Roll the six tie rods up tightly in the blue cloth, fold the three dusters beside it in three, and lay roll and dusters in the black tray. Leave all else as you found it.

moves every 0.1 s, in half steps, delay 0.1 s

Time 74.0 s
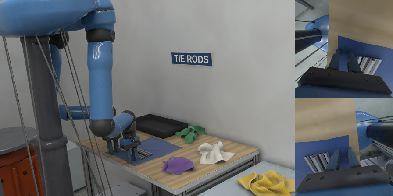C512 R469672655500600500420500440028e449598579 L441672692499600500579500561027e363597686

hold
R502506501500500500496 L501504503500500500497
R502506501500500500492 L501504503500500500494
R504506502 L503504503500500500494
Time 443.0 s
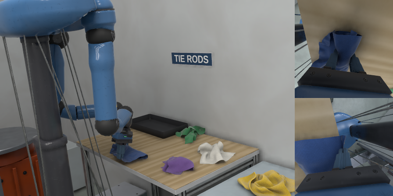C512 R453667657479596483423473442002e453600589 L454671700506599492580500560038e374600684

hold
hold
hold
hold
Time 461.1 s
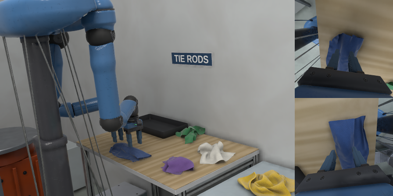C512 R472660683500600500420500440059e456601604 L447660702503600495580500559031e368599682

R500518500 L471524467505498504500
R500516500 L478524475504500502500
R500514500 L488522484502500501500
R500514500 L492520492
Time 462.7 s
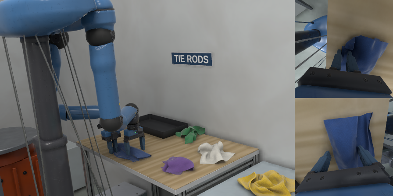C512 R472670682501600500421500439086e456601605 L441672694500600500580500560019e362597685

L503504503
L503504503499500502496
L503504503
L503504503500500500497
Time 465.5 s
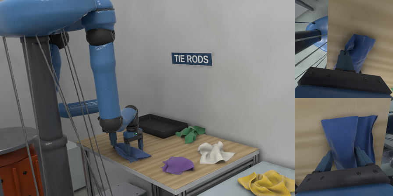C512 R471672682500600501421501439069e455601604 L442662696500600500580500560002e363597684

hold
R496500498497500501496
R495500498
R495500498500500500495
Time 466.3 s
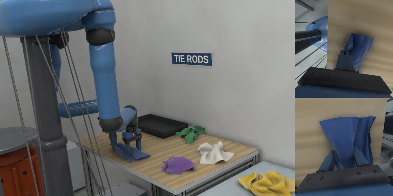C512 R470672681500600500421500439056e455601603 L442662696500600500580500560002e363597684

hold
hold
hold
hold
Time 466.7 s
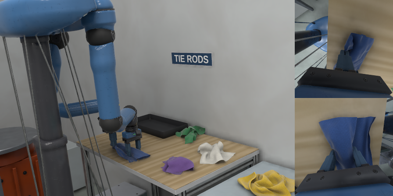C512 R470672681500600500421500439052e455601603 L442662696500600500580500560002e363597684

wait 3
R498500499500500500496
R497500497
R495500496500500500495
R495500496500500500495
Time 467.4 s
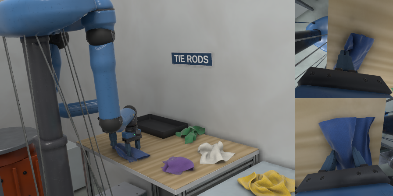C512 R469672680500600500421500439048e455601603 L442662696500600500580500560002e363597684

hold
R496500498500500500496
hold
R498500499500500500496
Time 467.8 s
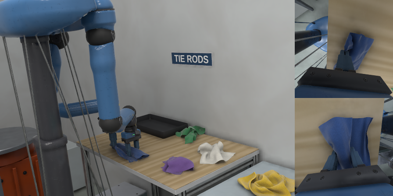C512 R468672680500600500421500439041e455601602 L442662696500600500580500560002e363597684

hold
R500500500500500500496
R500500500500500500505
hold
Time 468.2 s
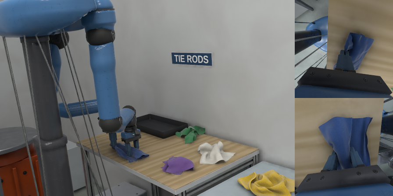C512 R468672680500600500420500439039e455601602 L442662696500600500580500560002e363597684

R500500500500498500505
hold
R500500500500500500500
hold
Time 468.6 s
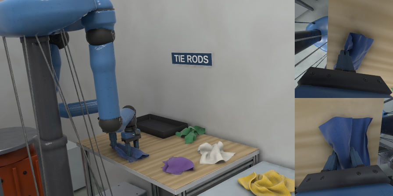C512 R468672680500600500421500439039e455601602 L442662696500600500580500560002e363597684

hold
hold
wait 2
L497496497
L492492492
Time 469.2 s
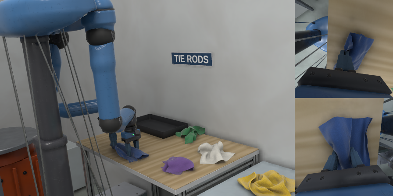C512 R468672680500600500421500439039e455601602 L442662696500600500580500560002e363597684

L490490489
L490490489
L489490491
L491490491
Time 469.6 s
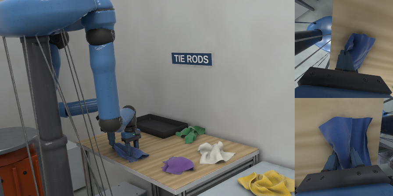C512 R468672680500600500421500439039e455601602 L440660694500600500580500560002e361597685

L491490491
L491490491
L491490491
L491490491
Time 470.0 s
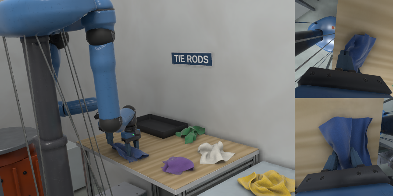C512 R468672680500600500421500439039e455601602 L438657692500600500580499560002e358596686

R500500500500500500505 L491490491
L491490491
L494494495
L496498498
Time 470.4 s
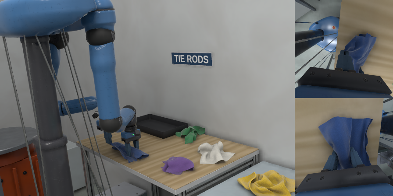C512 R468672680500600500421500439039e455601602 L436656690501600500580499560002e356595687

hold
hold
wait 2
L494506493495500506500
L491514490493500510500
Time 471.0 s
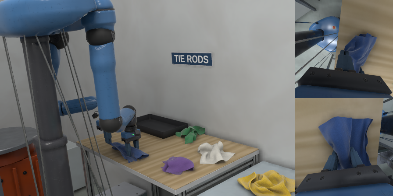C512 R468672680500600500421500439039e455601602 L436656690500600500580499560002e356595687

L490516489492500512500
L490516487491500511500
L492518488491500511500
L491518490491502511500
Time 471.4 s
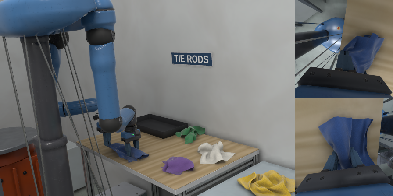C512 R468672680500600500421500439039e455601602 L434659687493600494579510560002e359596687

L492518492494500508500
L495520496498500505500
L496522498
L497520501
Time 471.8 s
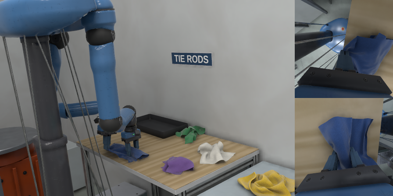C512 R468672680500600500421500439039e455601602 L433664685486598490579517559002e362597686

L497520501
L499518502501500498516
L499512502
hold
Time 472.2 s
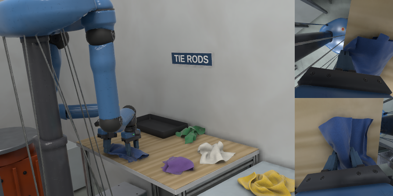C512 R468672680500600500421500439039e455601602 L433668686486599490579517559002e362597686

hold
hold
R500502500500500500505
hold
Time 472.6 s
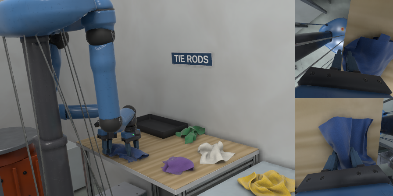C512 R468672680500600500421500439039e455601602 L432669686487599490579517559018e362597686

hold
hold
hold
hold
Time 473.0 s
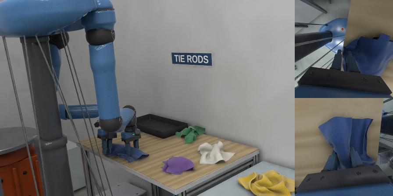C512 R468672680500600500421500439039e455601602 L432669686487599490579517559018e362597686

hold
L501482503501500498503
L502464505502500495508
L504456511505500494500
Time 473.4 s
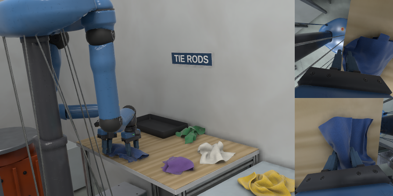C512 R468672680500600500421500439038e455601602 L433667686487599490579516559018e361597686

L509458515508500492514
L524470524506500492500
L539484530505498494510
L547494536504498495500
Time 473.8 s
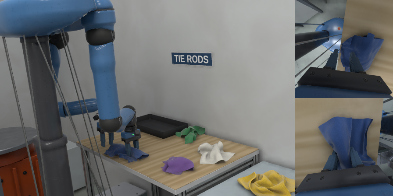C512 R468672680500600500421500439038e455601602 L435659689493600494580509559038e360596685

L549498537504500495510
L549498537505500494500
L545498536505500494506
L538502532504500495500
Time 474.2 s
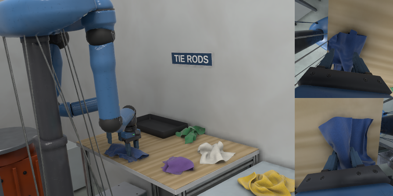C512 R468672680500600500421500439038e455601602 L446658697497600497580504560058e369599684

L531510525503498497500
L520518513
L507522503
L501514498
